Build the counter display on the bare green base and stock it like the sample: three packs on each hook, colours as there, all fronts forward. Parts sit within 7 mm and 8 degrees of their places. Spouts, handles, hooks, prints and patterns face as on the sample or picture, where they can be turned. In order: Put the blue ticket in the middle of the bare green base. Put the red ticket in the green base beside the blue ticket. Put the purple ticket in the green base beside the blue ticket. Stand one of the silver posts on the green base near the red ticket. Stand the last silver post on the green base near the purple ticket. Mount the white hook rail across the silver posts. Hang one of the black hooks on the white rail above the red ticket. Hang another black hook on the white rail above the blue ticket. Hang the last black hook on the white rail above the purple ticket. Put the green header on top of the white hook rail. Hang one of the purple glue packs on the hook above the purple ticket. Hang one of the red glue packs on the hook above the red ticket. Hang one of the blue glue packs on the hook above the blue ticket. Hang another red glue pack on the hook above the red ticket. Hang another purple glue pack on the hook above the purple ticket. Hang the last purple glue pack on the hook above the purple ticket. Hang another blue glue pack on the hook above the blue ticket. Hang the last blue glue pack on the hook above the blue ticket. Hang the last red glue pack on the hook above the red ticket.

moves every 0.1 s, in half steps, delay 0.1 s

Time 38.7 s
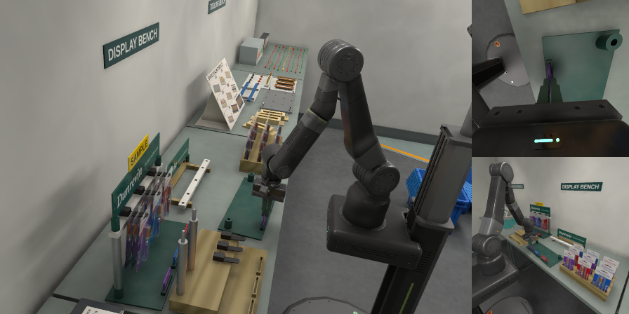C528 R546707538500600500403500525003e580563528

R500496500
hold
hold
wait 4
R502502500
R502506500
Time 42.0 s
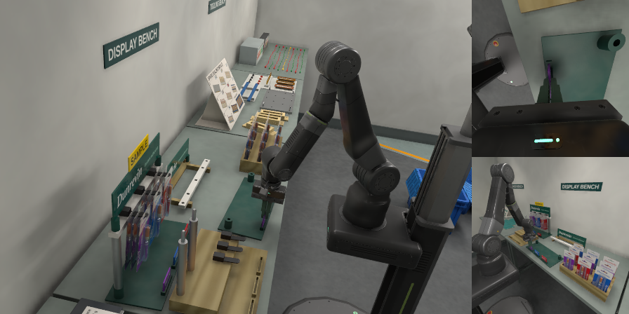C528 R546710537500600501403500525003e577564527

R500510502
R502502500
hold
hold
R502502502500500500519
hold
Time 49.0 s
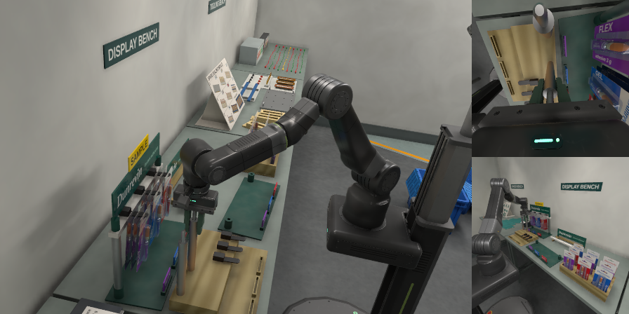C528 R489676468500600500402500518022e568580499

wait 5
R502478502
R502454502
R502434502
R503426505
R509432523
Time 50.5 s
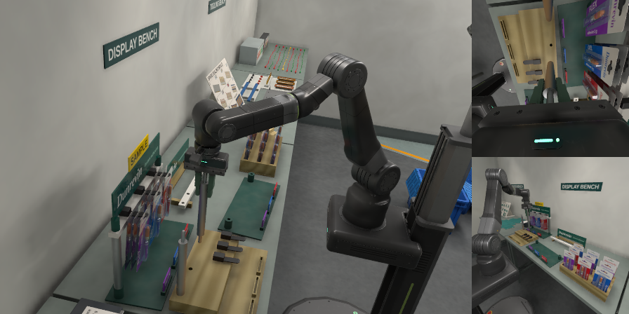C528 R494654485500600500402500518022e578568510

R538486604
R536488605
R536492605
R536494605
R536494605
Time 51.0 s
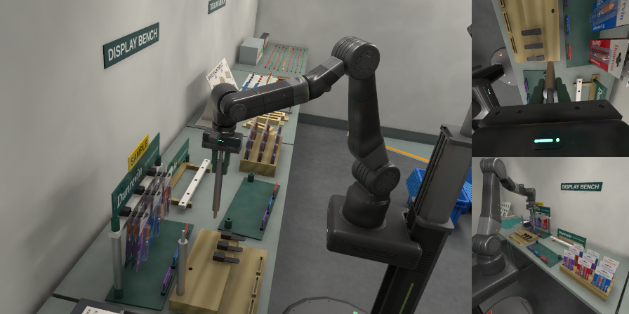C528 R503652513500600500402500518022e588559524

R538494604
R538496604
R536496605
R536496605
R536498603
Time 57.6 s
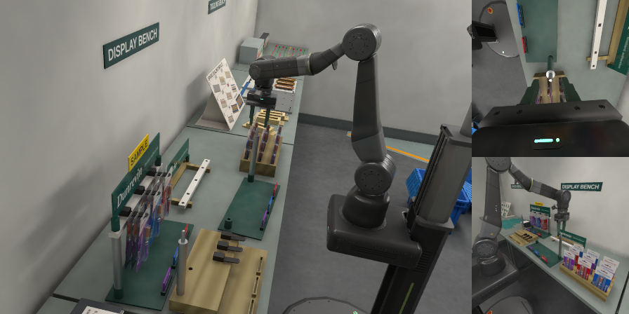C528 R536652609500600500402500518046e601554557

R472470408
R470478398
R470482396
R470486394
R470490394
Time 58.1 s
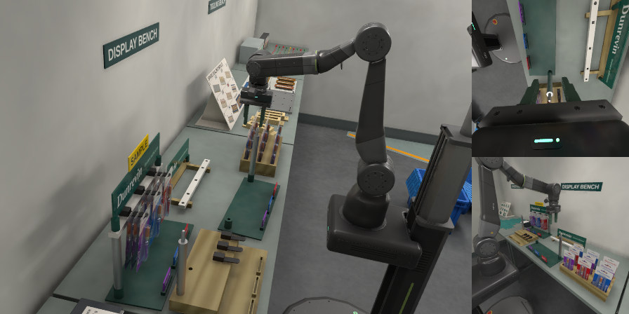C528 R528644586500600501402500519046e606552548

R470492396
R468492396
R468494396
R470496396
R470496396
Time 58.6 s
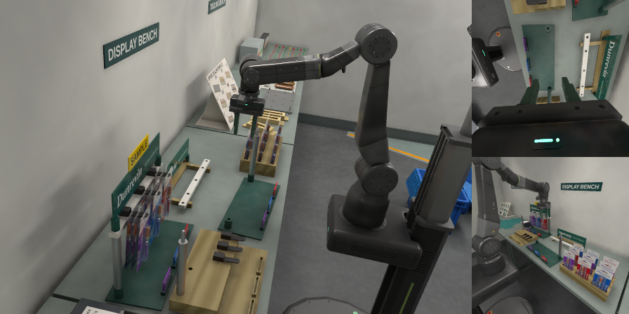C528 R519642557501600501402500518046e605552541

R468496396
R468496396
R470498396
R470498396
R470498396
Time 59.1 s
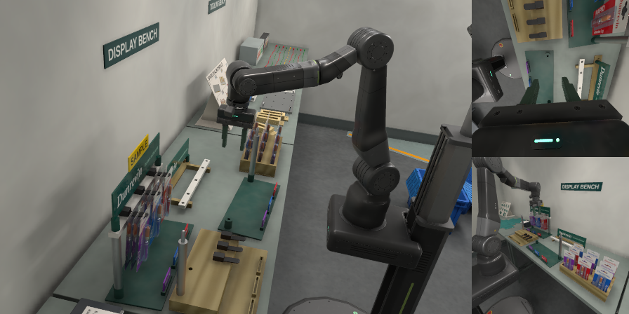C528 R511641529501600501402500519046e598554532

R470500396
R470500398
R468500398
R470502398
R470502396
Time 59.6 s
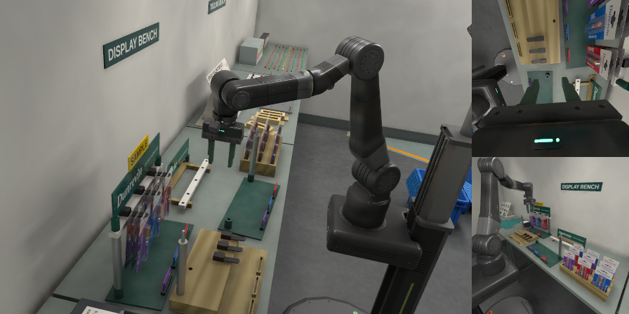C528 R502641501501600501402500519046e589559521

R470502398
R470504398
R471506400
R471510400
R471512400
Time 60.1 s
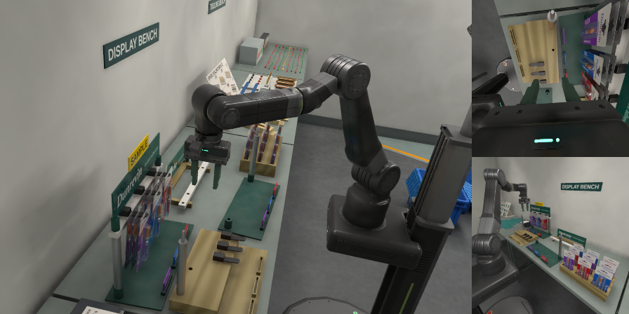C528 R493643472501600501402500518046e578570506

R471518400
R472524406
R479530429
R488530453
R496520480
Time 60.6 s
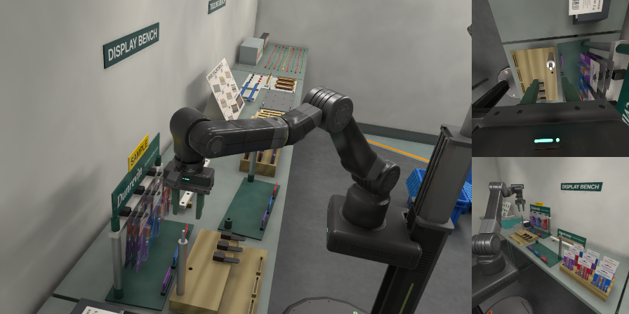C528 R485649447501600501402501518046e567587490

R501508496
hold
hold
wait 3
R503498504
R503498505
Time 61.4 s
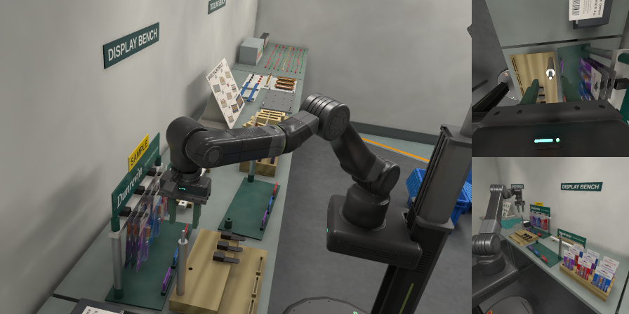C528 R484652444500600500402500518046e566590488

hold
hold
hold
R503514504
R503530504
R503548504
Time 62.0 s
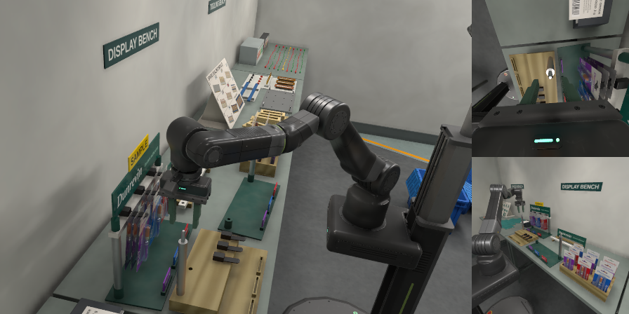C528 R484653444500600500402500518046e566590488

R503558504
R502562502
R502560502
R502556502
R502548502
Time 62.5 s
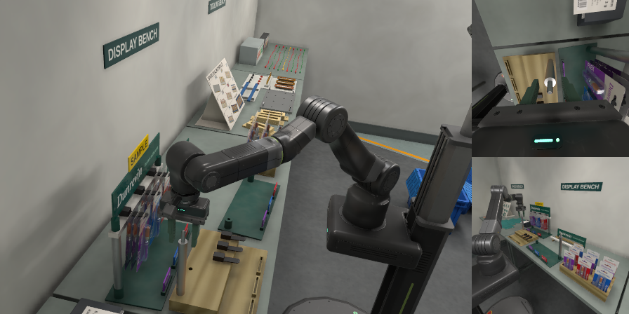C528 R484669445500600500402500518046e564592487

R502528502
R502510502
hold
hold
R502496502500500502460
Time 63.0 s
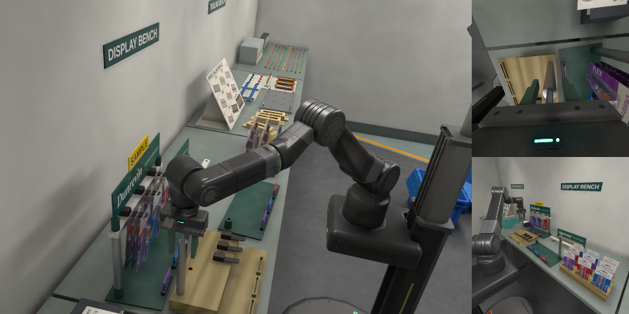C528 R484676445500600500402500518046e563594486

R502496502500500502460
R504498501498500500460
hold
R503498504500500500500
R502496502500500500475
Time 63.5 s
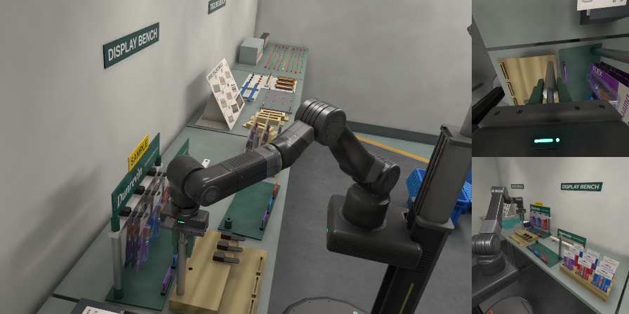C528 R484676445500600500402500518023e564593486

hold
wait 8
R502476502
R502452502
R502434502
R505426505
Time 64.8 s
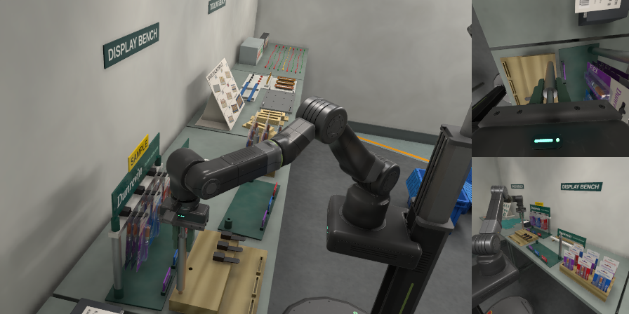C528 R484670445500600500402500518022e564592487

R511426522
R518434547
R528450574
R534464593
R538476602
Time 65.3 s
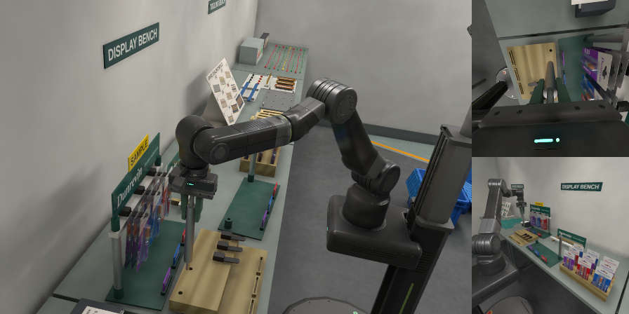C528 R488654456500600499402500518022e570581494

R540484604
R540490602
R540494602
R538496604
R539496606
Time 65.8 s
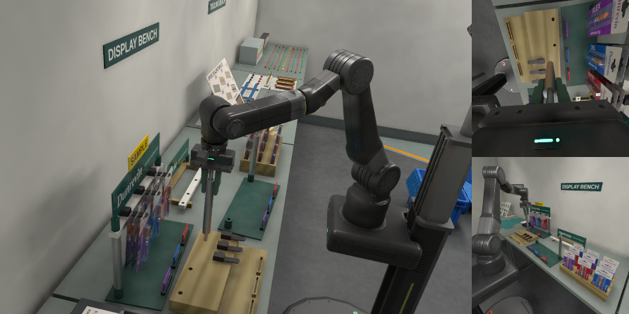C528 R498652484500600499402500519022e581566511

R540500604
R540504602
R540506602
R538510602
R537520600
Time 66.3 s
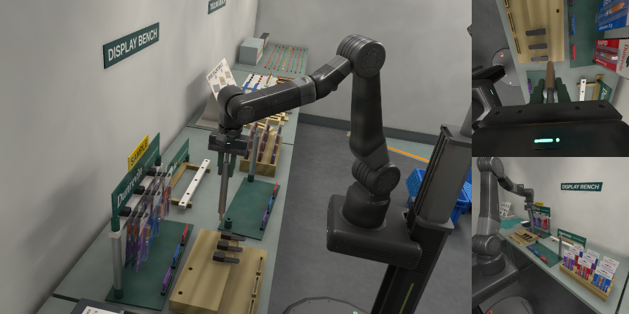C528 R508653512500600499402500519022e591558524

R536530593
R527536568
R517538541
R508526519
R505508505
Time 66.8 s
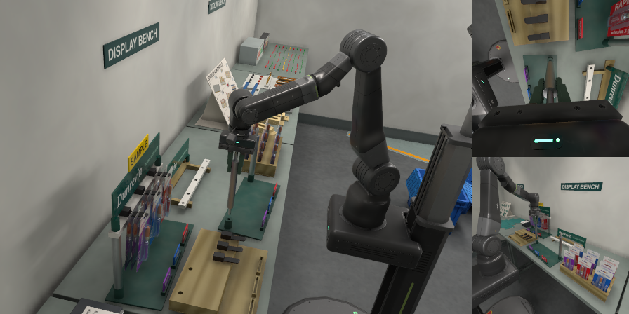C528 R515663530500600499402500519022e594556532

R502498500
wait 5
R502498500
hold
hold
R502498502
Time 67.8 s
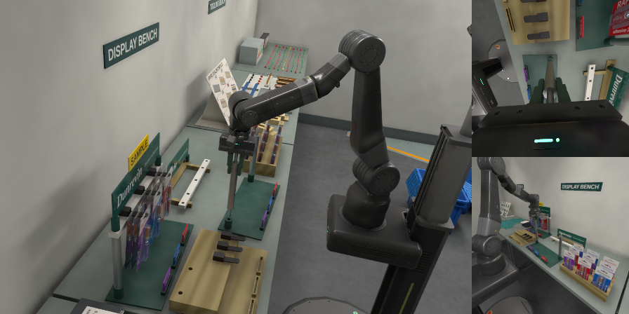C528 R515663530500600500402500518022e593556531

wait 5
R502504500
R502512500
R502518500
R502520502
R502512502
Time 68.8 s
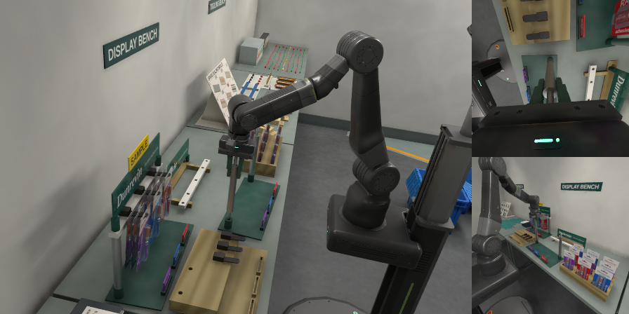C528 R514667530500600500402500519022e592556531

hold
hold
R504518501
R504536501
R502536500
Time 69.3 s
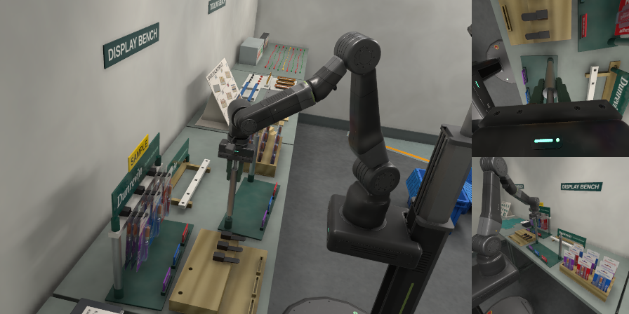C528 R515671530500600500402500519022e590557531

R502522500
hold
R502502502
hold
hold
R502504502500500500524
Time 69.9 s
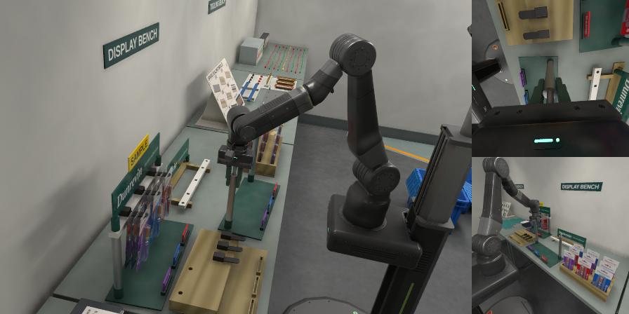C528 R515675530500600500402500518022e587559530

hold
hold
hold
hold
hold
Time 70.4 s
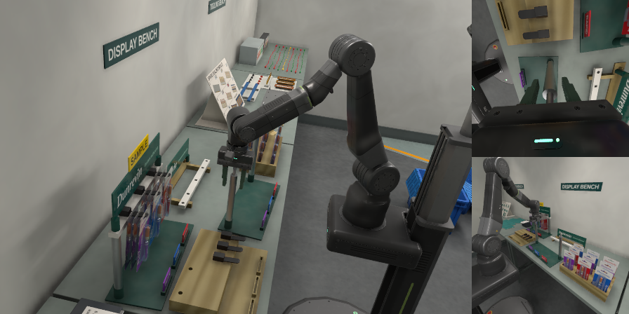C528 R515676530500600500402500518046e587559530

hold
hold
R502498500
R502488500
R502470502
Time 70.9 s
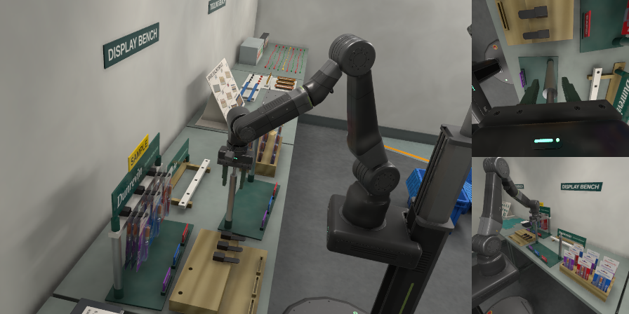C528 R515675530500600500402500518046e587559530

R502450502
R502436502
R502428502
R504426501
R499432506
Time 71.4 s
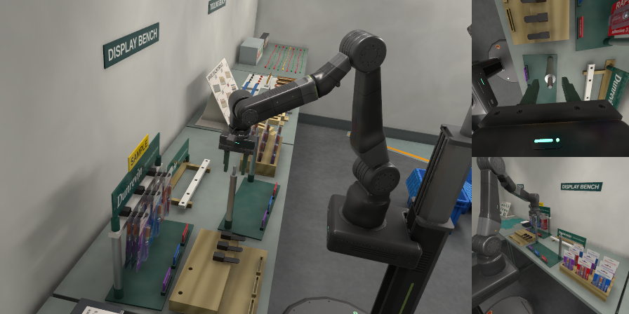C528 R515660530500600500402500518046e594556532

R495442513
R483462534500500500504
R470490560
R459516576
R454532583
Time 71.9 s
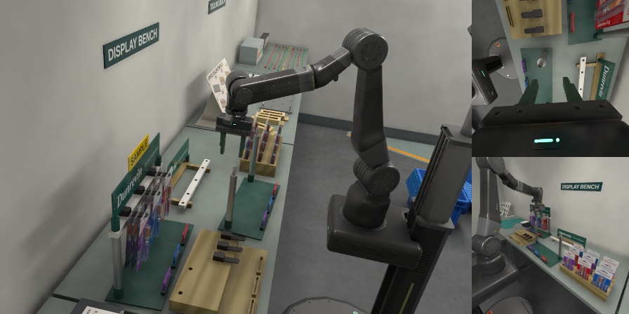C528 R510651539500600499402500518050e596555535

R454540583
R456544581
R458548580
R459550578
R459552578
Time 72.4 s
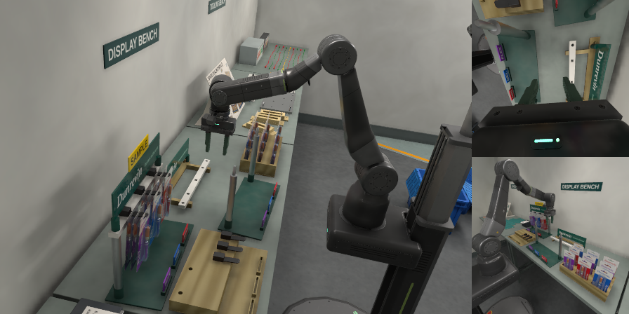C528 R497663561500600499402500518050e579562542

R459554576
R461556576
R462558573
R463562569
R466568562
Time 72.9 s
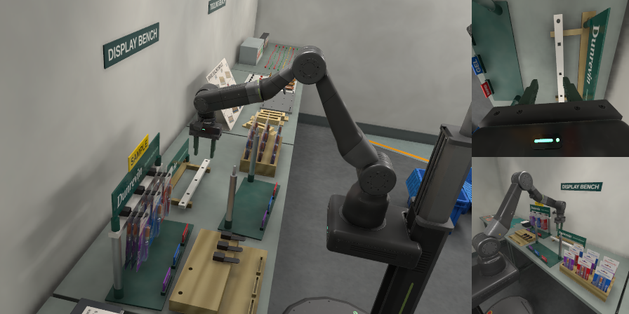C528 R485678582500600499402500518050e563574552

R473568549
R484558530
R495538513
R499518504
hold
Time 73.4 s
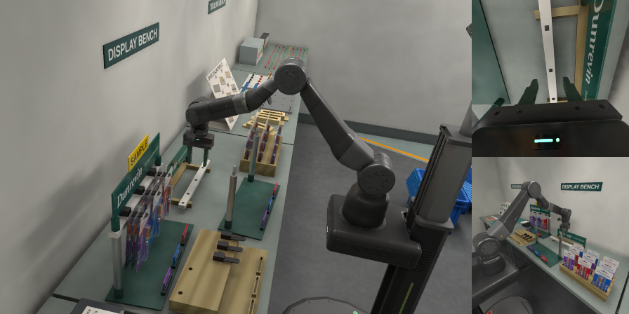C528 R480693591500600499402500518050e553586559

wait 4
R502498498
hold
hold
hold
R502518500
R502542500
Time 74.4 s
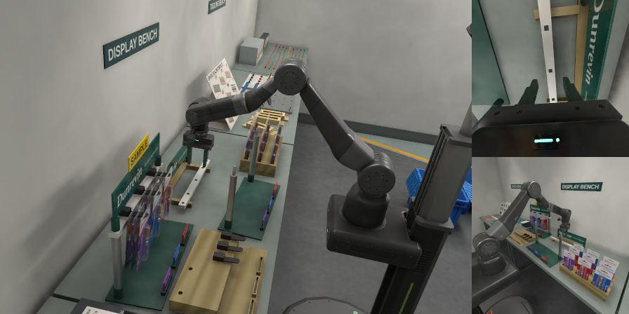C528 R480693591500600500402500518050e552586559

R502568500
R502582498
R502578498
R502560500502498500500
R502534500
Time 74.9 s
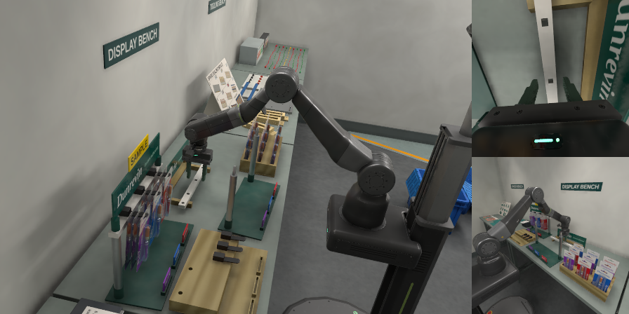C528 R480711591500600499402500518050e546595560

R502512500
R502500500
hold
R500498500500500500460
R500498500500500500460
